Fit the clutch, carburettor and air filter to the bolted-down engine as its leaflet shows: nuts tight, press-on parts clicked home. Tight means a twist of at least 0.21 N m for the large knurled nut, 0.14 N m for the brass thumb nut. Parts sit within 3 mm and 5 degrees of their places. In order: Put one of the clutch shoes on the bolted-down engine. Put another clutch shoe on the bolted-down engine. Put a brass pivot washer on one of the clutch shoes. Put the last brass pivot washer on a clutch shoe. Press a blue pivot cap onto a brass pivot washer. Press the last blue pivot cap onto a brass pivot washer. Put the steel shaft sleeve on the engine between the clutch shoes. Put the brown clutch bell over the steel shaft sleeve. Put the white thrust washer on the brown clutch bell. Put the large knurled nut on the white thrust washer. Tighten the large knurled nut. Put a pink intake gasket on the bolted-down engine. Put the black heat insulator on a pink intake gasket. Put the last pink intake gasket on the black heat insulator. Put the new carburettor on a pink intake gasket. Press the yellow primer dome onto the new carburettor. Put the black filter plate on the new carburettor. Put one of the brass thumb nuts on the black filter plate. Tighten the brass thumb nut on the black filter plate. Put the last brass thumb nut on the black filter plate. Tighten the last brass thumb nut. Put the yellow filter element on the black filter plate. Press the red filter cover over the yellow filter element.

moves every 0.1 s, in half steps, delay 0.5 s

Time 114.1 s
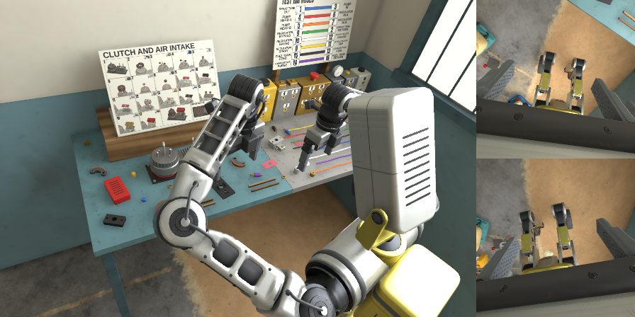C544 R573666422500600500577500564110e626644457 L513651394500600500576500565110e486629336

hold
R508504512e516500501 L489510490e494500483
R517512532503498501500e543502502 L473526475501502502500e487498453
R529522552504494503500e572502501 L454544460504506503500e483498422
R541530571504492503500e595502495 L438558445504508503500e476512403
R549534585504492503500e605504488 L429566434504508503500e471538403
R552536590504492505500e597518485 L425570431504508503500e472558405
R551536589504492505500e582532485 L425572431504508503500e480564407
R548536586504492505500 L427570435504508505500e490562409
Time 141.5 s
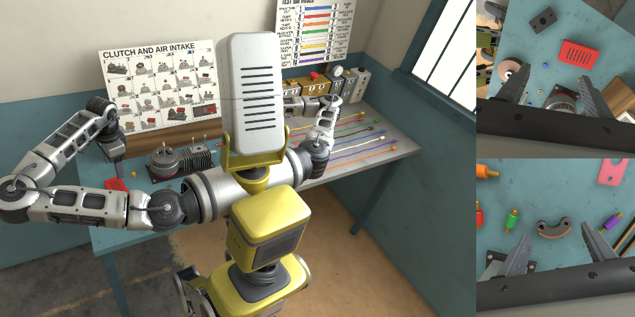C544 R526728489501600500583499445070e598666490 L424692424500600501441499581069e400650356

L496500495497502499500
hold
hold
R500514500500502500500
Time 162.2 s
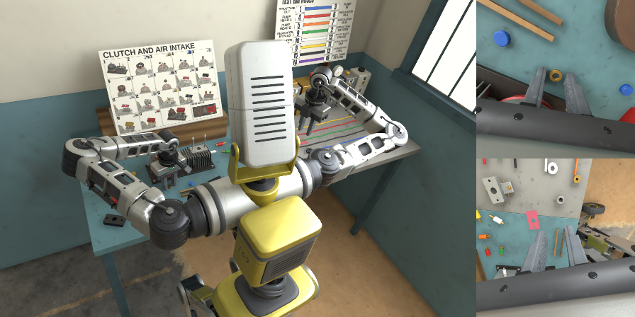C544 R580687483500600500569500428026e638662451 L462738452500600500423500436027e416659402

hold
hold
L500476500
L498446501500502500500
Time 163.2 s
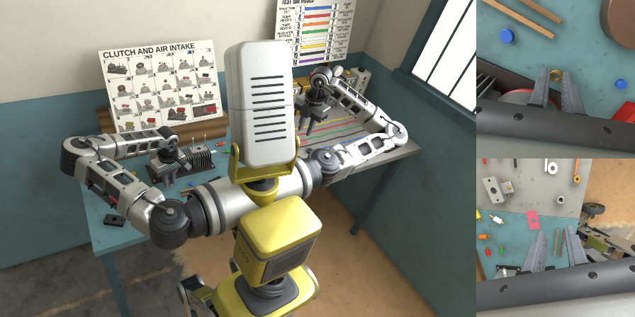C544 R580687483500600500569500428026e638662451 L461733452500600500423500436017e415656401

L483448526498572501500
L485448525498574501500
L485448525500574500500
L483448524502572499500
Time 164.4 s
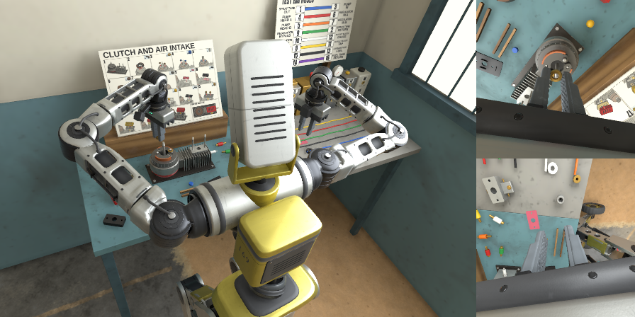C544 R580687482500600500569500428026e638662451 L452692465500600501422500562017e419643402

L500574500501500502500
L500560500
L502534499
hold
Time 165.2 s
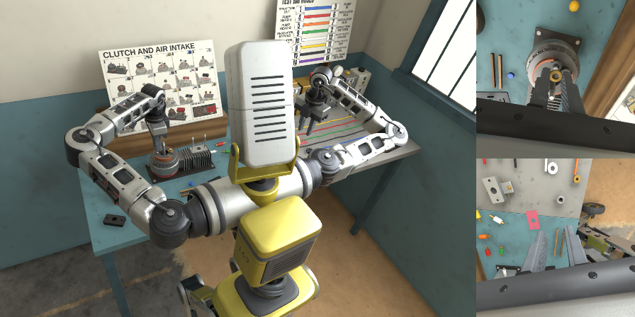C544 R580687483500600500569500428026e638662451 L449709469500600500458500591017e419652404

L500502500
L498506501499500498500
L498510501
L500510500
L500510500
L500510500
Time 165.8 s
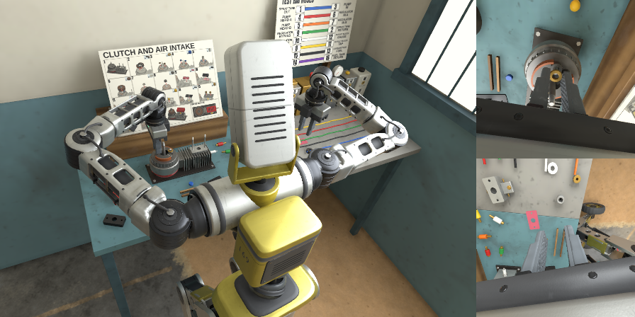C544 R580687482500600500569500428026e638662451 L450710469500600500458500591017e418653404

L500510500
L500510500
L500508500
hold
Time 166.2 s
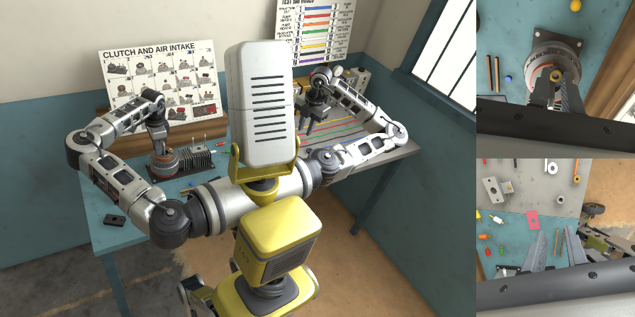C544 R580687482500600500569500428026e638662451 L449712469500600500458500591017e418654404

hold
L500500500500500500515
L500500500500500500509
hold
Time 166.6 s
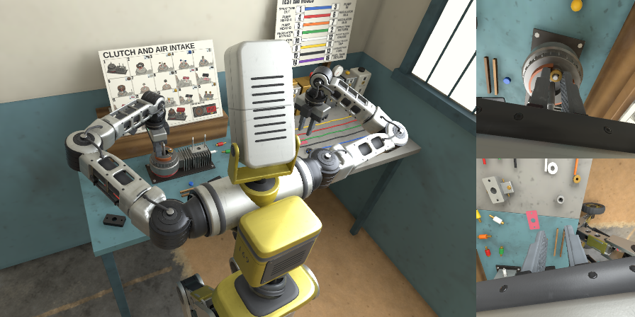C544 R580687482500600500569500428026e638662451 L449714469500600500458500591017e418655404

hold
L500496500
L500476500
L500452500
L498424501
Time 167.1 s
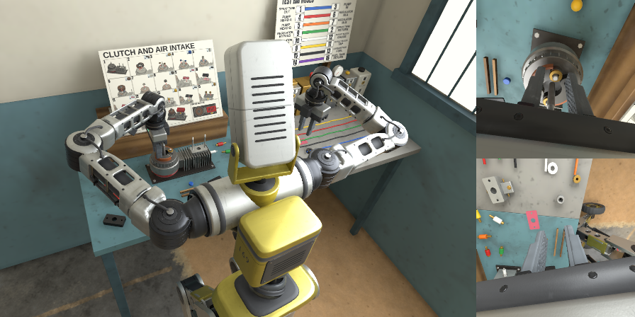C544 R580687483500600500569500428026e638662451 L449714469500600500458500591026e418655404

L503410496500504500503
L520430482500524500500
L537466462500544500495
L549516450500558500500e489502485
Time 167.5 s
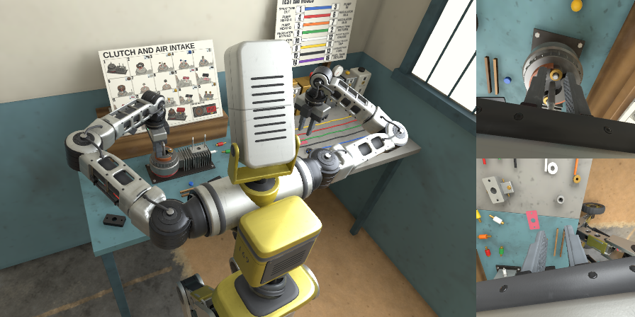C544 R580687483500600500569500428026e638662451 L449712469500600500458500591026e418654404

L556554445500566500500e489516490
L559572443498570501500
L559572447498570501500
L558572459499568498500
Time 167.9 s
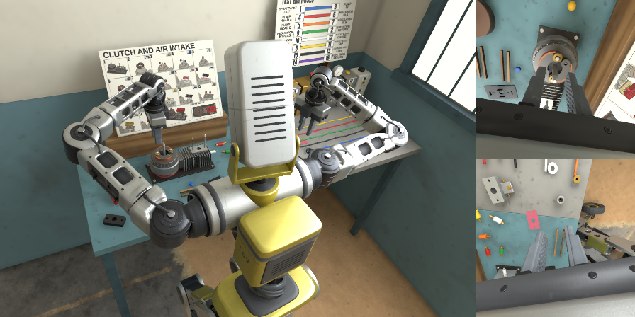C544 R580687482500600500569500428026e638662451 L451696468500600500465500594029e419647403

L557572475499568498500
L555572505499566498500
L551568529500560500500
L536560529500544500500
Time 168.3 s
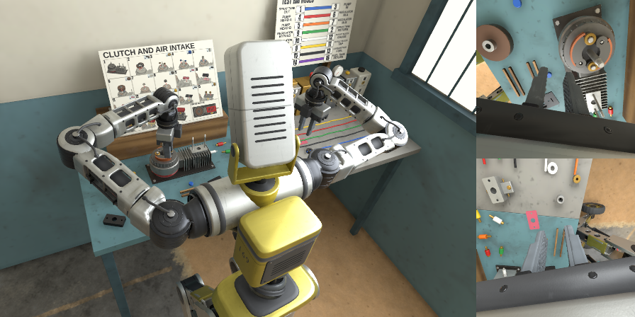C544 R580687482500600500569500428026e638662451 L463705456500600500513500599024e417650401

L522550518500526500500
R500500500 L509528509
L502508504502502499500
hold
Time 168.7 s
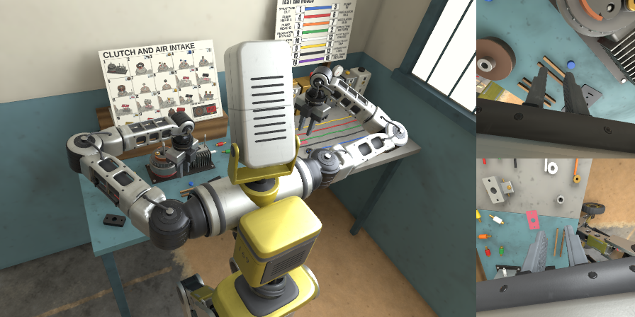C544 R580687482500600500569500428026e638662451 L475720451500600500560500580024e420658406

L499500498
L500502500
L500514500
L498526501
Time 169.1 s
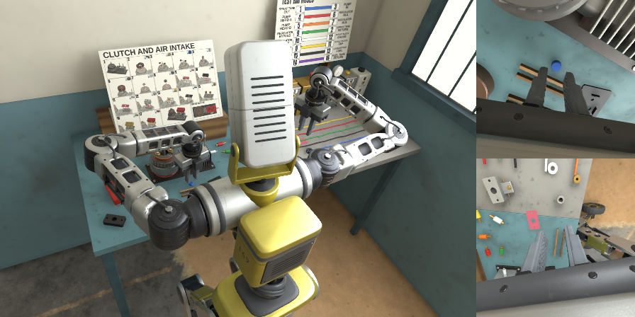C544 R580687483500600500569500428026e638662451 L481731456500600499577500564024e425664413

L499532503
L499530503
L498518501
hold
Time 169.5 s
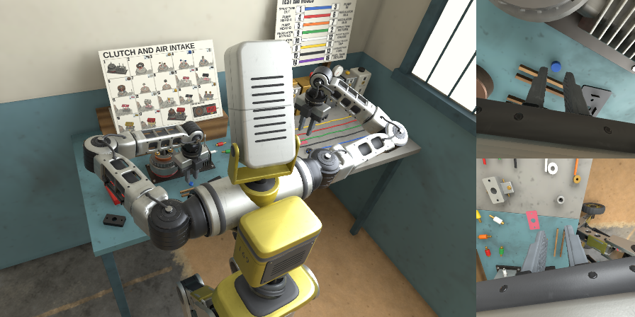C544 R580687483500600500569500428026e638662451 L481731456500600500577500564024e425664412

L500500500
L500500500500498500476
hold
hold
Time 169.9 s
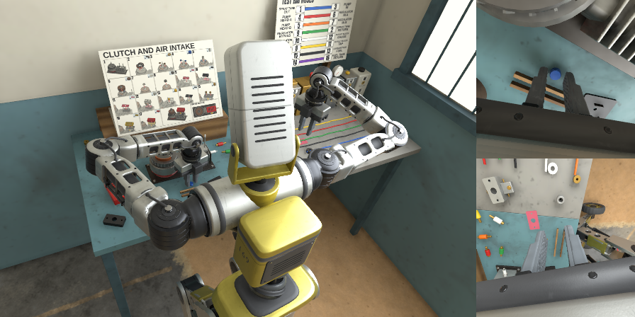C544 R580687483500600500569500428026e638662451 L481737456500600500577500564024e425668413

hold
hold
hold
L500472500
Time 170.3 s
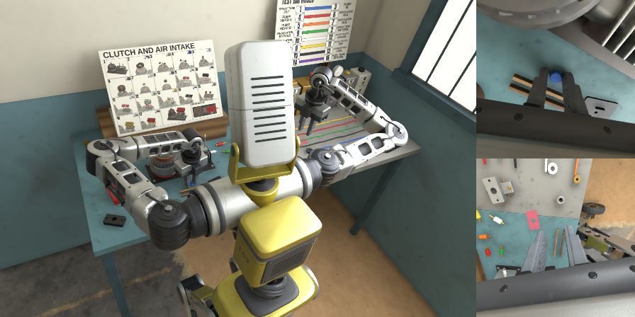C544 R580687483500600500569500428026e638662451 L481738456500600500576500564022e425668413

L498442501500498500500
L492416506500486500500e496452495
L484404517498468501500e497444495
L471418527498448501500e496452491
L463442533500432500500
L459452535500424500500
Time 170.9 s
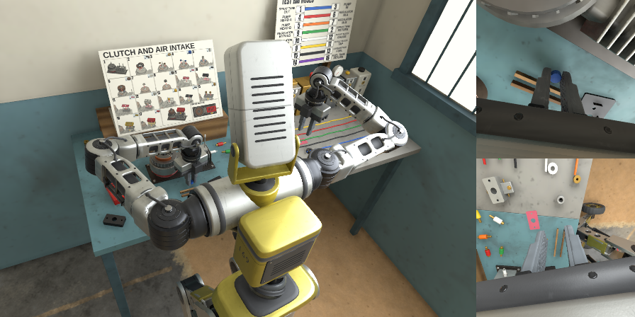C544 R580687483500600500569500428026e638662451 L481734457500600500576499565015e425667412

L460456537500424500500
L460458537500424500500
L460460537500426500500
L459470535501428502500
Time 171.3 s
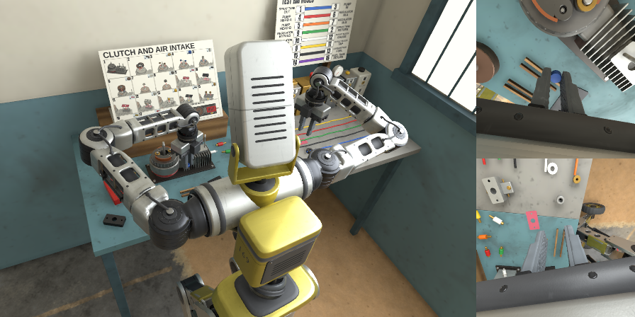C544 R580687483500600500569500428026e638662451 L476716461500600500554500584015e424656411

L464490532501434502500
L478522519500458500500
L491546509500480500500
L495536503
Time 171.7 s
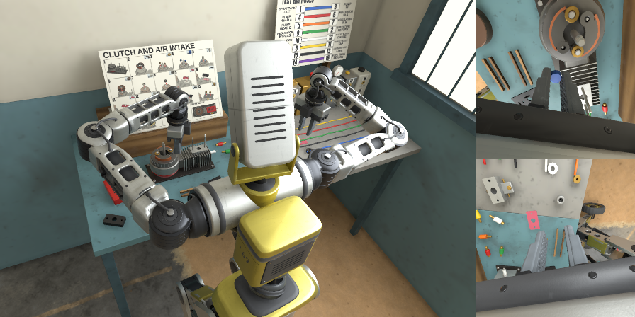C544 R580687483500600500569500428026e638662451 L467706469501600500498500600015e424652410

L499512503
hold
hold
hold
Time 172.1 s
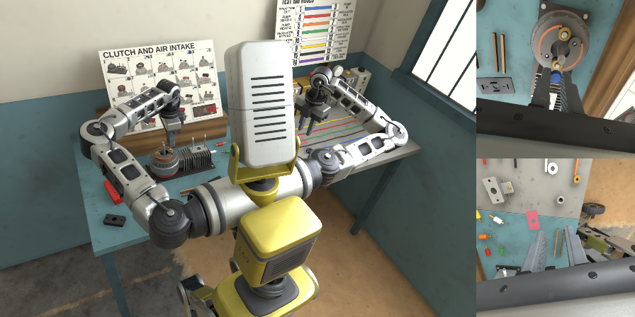C544 R580687483500600500569500428026e638662451 L461707474500600500459500591015e425651411

L502504499
L502508499
L500510500
L500510500
L500508500
L500508500
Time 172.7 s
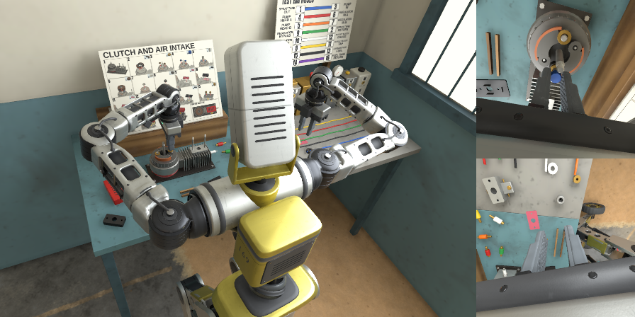C544 R580687483500600500569500428026e638662451 L460710475500600500458500591015e425653412

L500510500
L500514500
L500518500
L500514500
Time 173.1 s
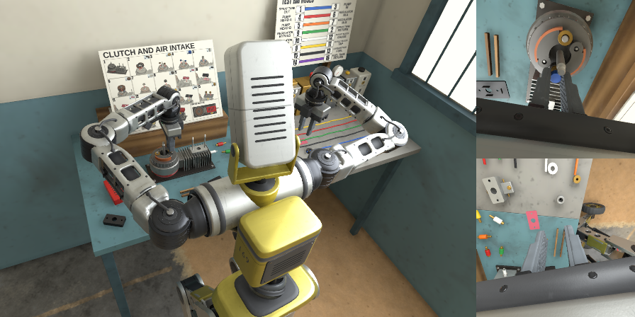C544 R580687483500600500569500428026e638662451 L460711474500600500458500591015e425654412

L502514499
hold
L502510499
L502504499
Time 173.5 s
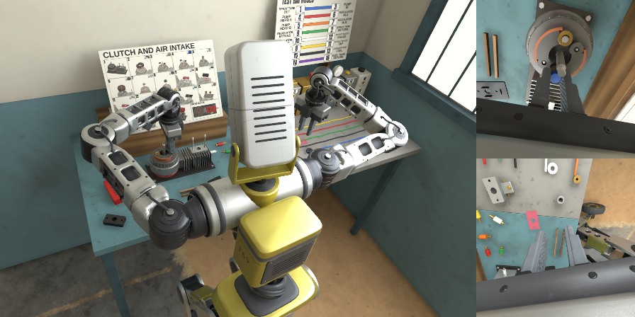C544 R580687482500600500569500428026e638662451 L460713474500600500458500591015e425654412

L502500499
L502498499
L503496501
hold
hold
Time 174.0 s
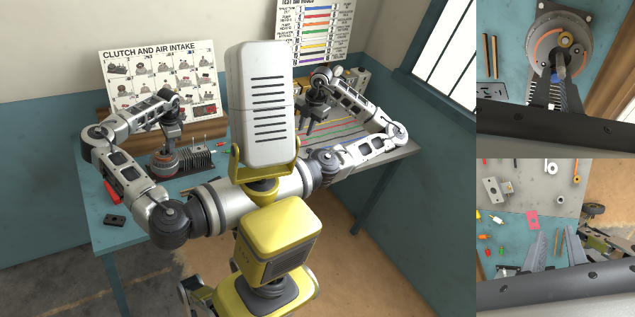C544 R580687482500600500569500428026e638662451 L460713474500600500458500591015e425655412

L500500500
hold
hold
hold
